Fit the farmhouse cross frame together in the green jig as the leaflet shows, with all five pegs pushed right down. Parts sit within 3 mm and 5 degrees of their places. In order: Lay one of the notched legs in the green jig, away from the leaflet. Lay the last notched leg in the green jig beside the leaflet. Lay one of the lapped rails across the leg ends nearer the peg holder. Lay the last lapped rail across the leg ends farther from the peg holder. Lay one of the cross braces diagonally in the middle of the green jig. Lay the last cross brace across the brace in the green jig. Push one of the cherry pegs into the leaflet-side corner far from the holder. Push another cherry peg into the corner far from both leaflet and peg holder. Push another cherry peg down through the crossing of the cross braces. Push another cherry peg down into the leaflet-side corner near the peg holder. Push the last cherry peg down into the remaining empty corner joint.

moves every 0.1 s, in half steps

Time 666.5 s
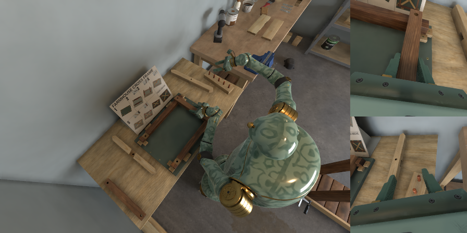C564 R566729465422557525531500595060e662706404 L519753390437559550562500578038e534737295

hold
hold
hold
L500498500
L500482500
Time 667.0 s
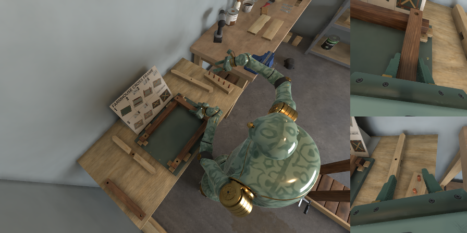C564 R566729465422557525531500595060e662706404 L519753390437560550562500578038e534737295

L500464500
L500454500
L500458498
L500464498
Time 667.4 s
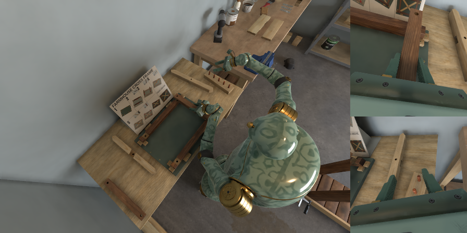C564 R566729465422557525531500595060e662706404 L519745390438561549562500578038e535735297

L500476500
hold
hold
hold
L503502496498502498500e492498501
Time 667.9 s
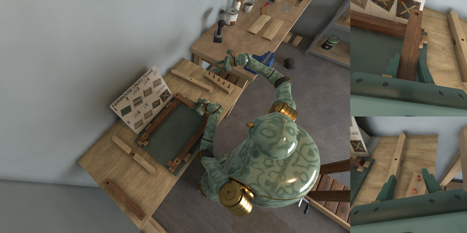C564 R566729465422557525531500595060e662706404 L519743390438561549562500578038e535734298

L505504497497502495500e490496501
L505506497495502495500e492494503
L507508497495500493500
L505512497497500495500
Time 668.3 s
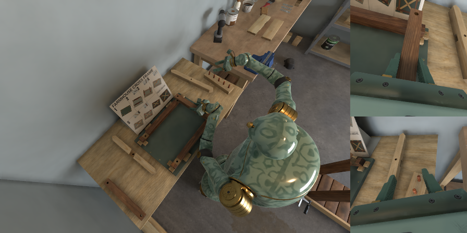C564 R566729465422557525531500595060e662706404 L520745390441565548563500578038e534734298

L503518496
L501522496
L500524498500500498500
L500522498497500495500
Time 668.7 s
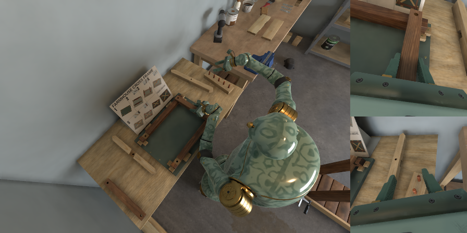C564 R566729465422557525531500595060e662706404 L520750390442566547563500578038e534735297

L500516500495502493500
L495508503
L489502507
L491502505502500502500
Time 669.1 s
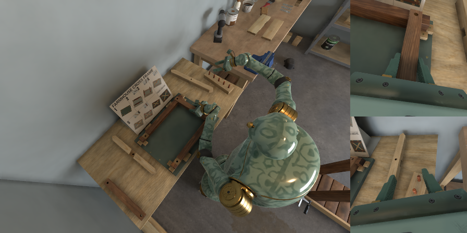C564 R566729465422557525531500595060e662706404 L519752391444569546563499578038e534734298

L498506502503500505500
L502512498505502507500
L505516497505502507500
L505514497
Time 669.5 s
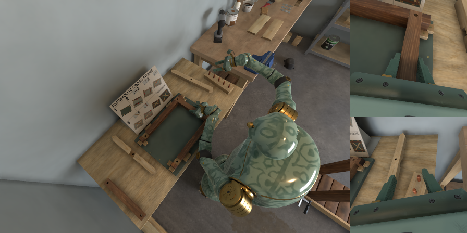C564 R566729465422557525531500595060e662706404 L519755391441565548563500577038e533735296

L503504496
hold
hold
L500504498
L500508498500500500516
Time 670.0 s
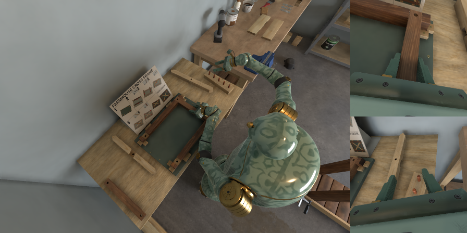C564 R566729465422557525531500595060e662706404 L519755390441564548563500577038e533735296

L500508498
hold
L500500500
L500494498
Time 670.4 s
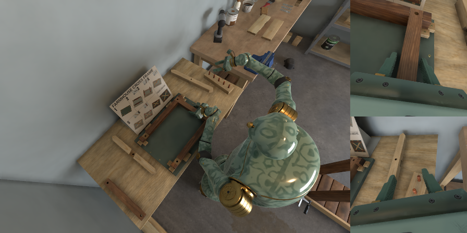C564 R566729465422557525531500595060e662706404 L519756390441564548563500578054e533736296

L501470492e494496501
L499448480
L479450451
L454466423
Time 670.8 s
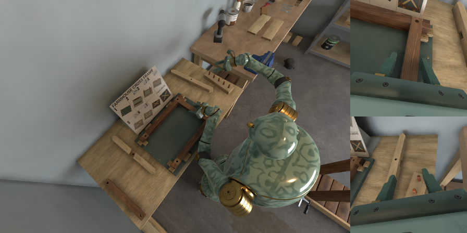C564 R566729466422557525531500595060e662706404 L518749386441565549563500577054e531737293

L436480408
L433488406
L433492406
L431494405500498500503
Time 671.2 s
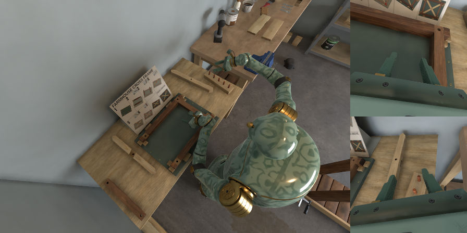C564 R566729465422557525531500595060e662706404 L505745366441565549564499577054e523745278

L431494405500496500500
L431492403
L433492406
L433492406
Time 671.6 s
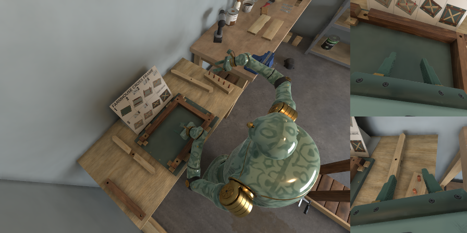C564 R566729465422557525531500595060e662706404 L493744349441564549563499578057e515748260

L433492406500498502500
L433494406
L431492405
L434492408
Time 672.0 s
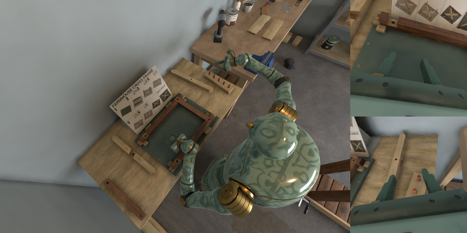C564 R566729465422557525531500595060e662706404 L479742330440564548562499578057e507745239

L446494424
L460494442
L476496468
L492498489
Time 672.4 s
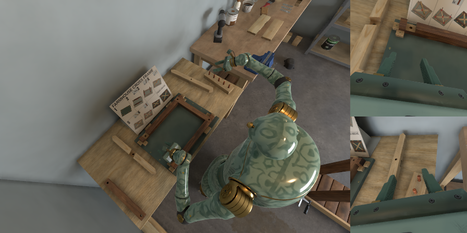C564 R566729465422557525531500595060e662706404 L468741315440564548562500578057e503738224

hold
hold
B500501500
B500508500
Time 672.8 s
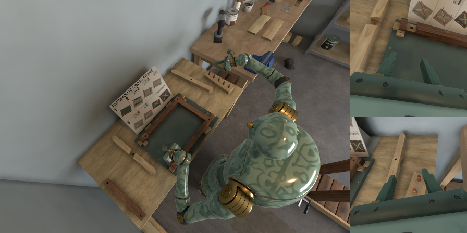C564 R566729465422557525531500595060e662706404 L468741315440564548562500578057e503738223

B500521500
B500536500
B501546499
B501551499
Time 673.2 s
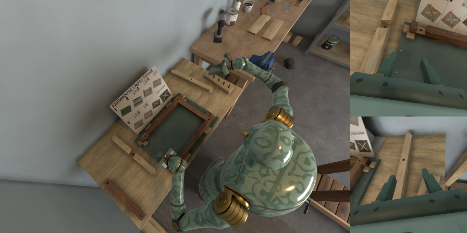C564 R558729455422557525531500595060e654706393 L460741304440564548562500578057e494738213

B501549499
B500541500
L502498500 B500528500
B500513500
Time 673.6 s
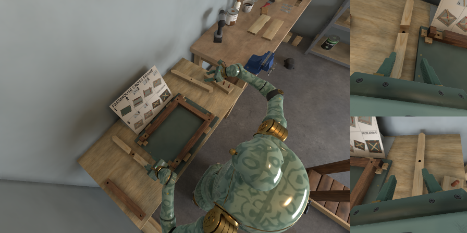C564 R546729441422557526531500595060e644706380 L448741291440564548562499578057e483738200

hold
hold
hold
hold
